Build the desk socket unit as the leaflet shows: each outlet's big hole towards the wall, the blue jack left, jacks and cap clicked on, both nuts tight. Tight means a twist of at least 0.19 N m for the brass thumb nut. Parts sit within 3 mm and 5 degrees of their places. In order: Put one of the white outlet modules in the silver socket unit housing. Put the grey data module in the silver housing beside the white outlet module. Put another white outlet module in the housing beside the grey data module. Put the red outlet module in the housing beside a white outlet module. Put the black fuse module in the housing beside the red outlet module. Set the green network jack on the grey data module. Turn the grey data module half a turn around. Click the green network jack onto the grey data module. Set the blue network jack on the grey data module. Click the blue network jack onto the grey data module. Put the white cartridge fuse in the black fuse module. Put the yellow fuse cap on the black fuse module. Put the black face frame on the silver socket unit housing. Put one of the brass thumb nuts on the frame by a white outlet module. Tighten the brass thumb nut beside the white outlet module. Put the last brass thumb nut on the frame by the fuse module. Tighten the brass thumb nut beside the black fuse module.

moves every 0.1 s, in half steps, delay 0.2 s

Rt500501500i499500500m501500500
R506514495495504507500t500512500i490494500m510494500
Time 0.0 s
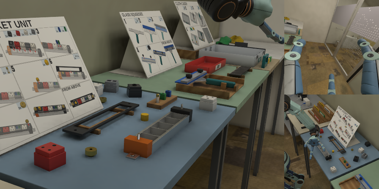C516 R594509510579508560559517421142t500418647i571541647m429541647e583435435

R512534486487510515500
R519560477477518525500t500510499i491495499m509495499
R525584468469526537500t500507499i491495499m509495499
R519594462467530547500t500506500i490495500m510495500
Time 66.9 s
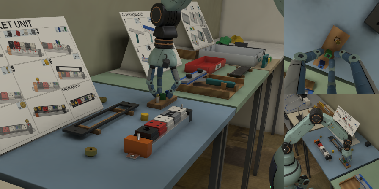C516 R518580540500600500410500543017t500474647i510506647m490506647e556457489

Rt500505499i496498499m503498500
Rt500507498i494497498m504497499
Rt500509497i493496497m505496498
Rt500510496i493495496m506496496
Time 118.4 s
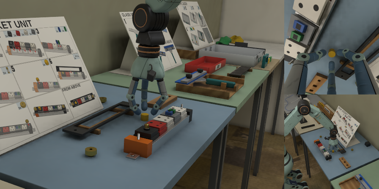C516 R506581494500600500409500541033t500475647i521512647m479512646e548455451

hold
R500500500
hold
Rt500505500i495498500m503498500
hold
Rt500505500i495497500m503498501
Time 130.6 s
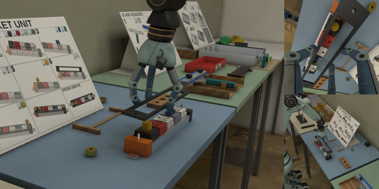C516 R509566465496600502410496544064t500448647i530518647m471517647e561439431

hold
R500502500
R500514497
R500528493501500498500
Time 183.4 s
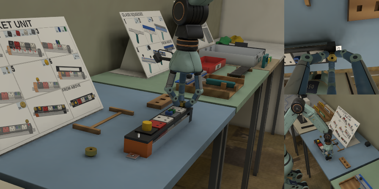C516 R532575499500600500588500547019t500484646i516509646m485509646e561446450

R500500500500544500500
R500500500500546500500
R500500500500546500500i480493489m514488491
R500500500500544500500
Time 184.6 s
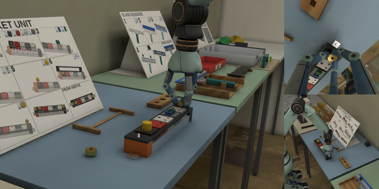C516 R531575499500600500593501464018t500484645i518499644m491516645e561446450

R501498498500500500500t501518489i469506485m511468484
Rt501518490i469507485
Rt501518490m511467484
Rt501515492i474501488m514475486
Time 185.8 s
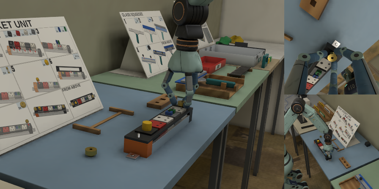C516 R531575499499600500593501464032t500476646i524506645m483517645e561446450

Rm495498502
R498498499t500499500i499501501m494498502
R498482496502496501500m493498502
R493466490503490502500m493497501
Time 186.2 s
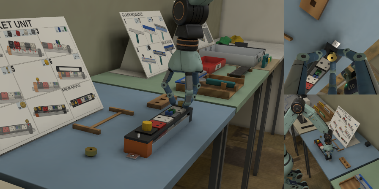C516 R531574499499600500593500464034t500475646i523513646m481514646e561446450

R478464472511466508500m497499500
R461474451518438515500m501500500
R449482434526422516500m502501500
R442486430528414512500
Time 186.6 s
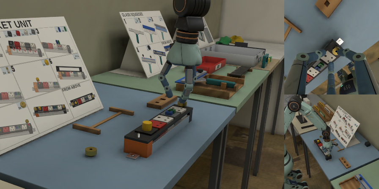C516 R528568495494600506598507483037t500474646i522513647m475512647e564442444

R440488426527410507500
R440490426526408501500
R439494427524408497500
R437498426522408493500
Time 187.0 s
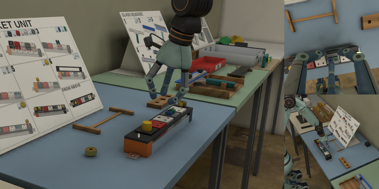C516 R515565479479596517587510549036t500474646i522513647m477513647e567437432

R435500425520408489500
R434500424518408488500
R435506425515408486500
R434510427514408483500
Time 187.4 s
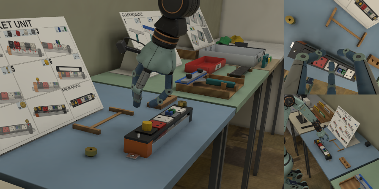C516 R500565461473595516526491596036t500474646i522513647m477513647e565436426

R436518428512410479500
R436524428510410473500
R436532431503412468500
R439538434497414466500
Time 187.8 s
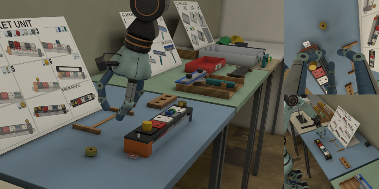C516 R486568444480598509456483588036t500474646i522513647m477513647e554441425

R451538448495430472500
R467534464494452481500
R482522480494474491500
R495508494498492499500
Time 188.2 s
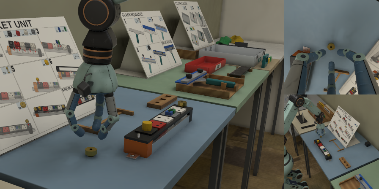C516 R476575433498600502418497557036t500474646i522513647m477513647e541449424

hold
hold
R507514500
R513528499498498499500
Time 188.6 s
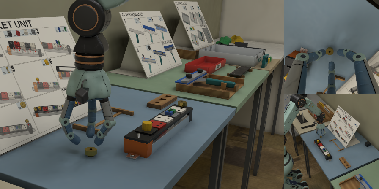C516 R475577431500600500414500550036t500474646i522513647m477513647e536453424

R508534499
R503530500499500502500
R500518500
R500506500
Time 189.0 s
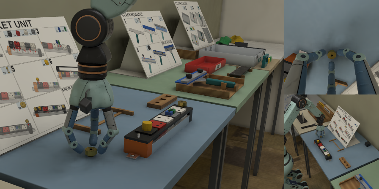C516 R477583431500600500413501550036t500474646i522513647m477513647e535455424

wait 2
Rt500504500i495497500m505497500
hold
Rt500504501i495497500m505497500
Rt500504501i495497500m505497500
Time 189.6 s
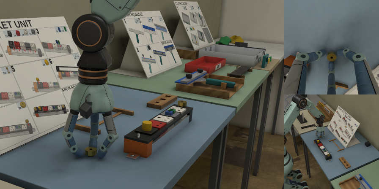C516 R477585431500600499413500550034t500475646i521512647m478512647e534456425

Rt500505500i495497500m505497500
Rt500506500i497499500m505497500
Rt500504498i496498498m504498498
Rt500508496i490494494m509495494
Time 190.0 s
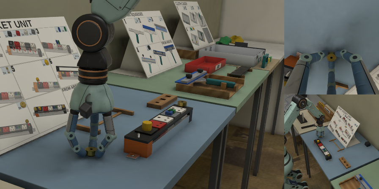C516 R477585431500600499413500550022t500480648i516509648m484509648e534456425

Rt500509495i488493493m511494493
Ri489493494
hold
Rt500508497m510495495
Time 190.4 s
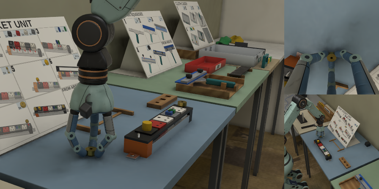C516 R477585431500600499413500550020t500481647i515509647m485509646e534456425

hold
hold
R504484501502490501500
R509466501504476505500
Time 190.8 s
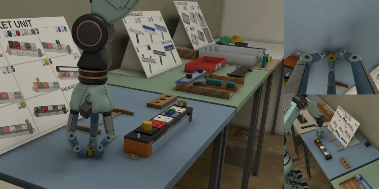C516 R477585431500600499413500550020t500481647i515509647m485509646e534456425

R516454502505452513500
R522448503509430519500
R525450506513418516500
R527456507516414512500t500510495i487493493m512494494
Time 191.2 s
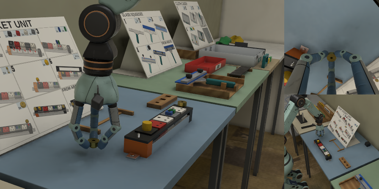C516 R479577431492600502403492524020t500481647i515509647m485509646e543447423

R527466507519412508500t500511495i486492492m514493493
R527476507519412504500i485492492
R525486506520412499500
R525492506520410497500i486491492
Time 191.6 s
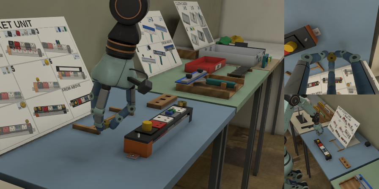C516 R485568433480598505410484458020t500482646i515509647m485509646e555440422

R524496507519412494500
R527500507519410491500
R527500507518410488500
R526500508516410487500
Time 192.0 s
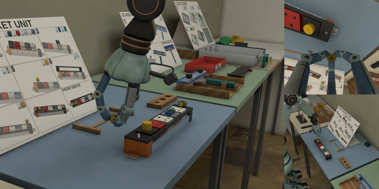C516 R490566435479598506457496410020t500482646i515509647m485509646e559438422

R524502507513410485500
R523504506510412483500
R523504506506410477500
R521506508503416475500
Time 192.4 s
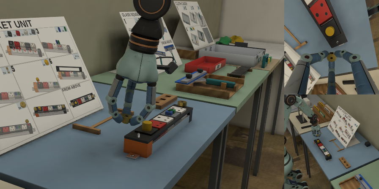C516 R496567436485599504524508403020t500482646i515509647m485509646e560438422

R518514505499434480500
R512518504499454487500
R506512502499474494500
hold
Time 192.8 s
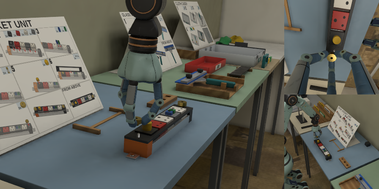C516 R501568437498600502570503429020t500482646i515509647m485509646e557439424

hold
R502504497
R503508495502500501500
R502510497
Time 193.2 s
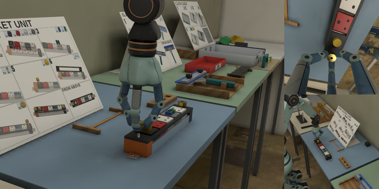C516 R502570438500600501578501437020t500482646i515509647m485509646e555440424

R503508500
hold
R500500500
hold
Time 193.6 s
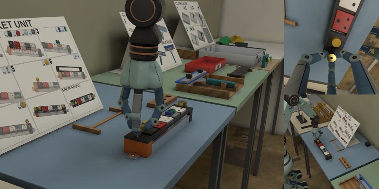C516 R502572437500600502578501437020t500482646i515509647m485509646e555440424

hold
Ri485492492
R500502500
R500504500502500501500
R500506500
R500506500t500507497i489494495m510495496
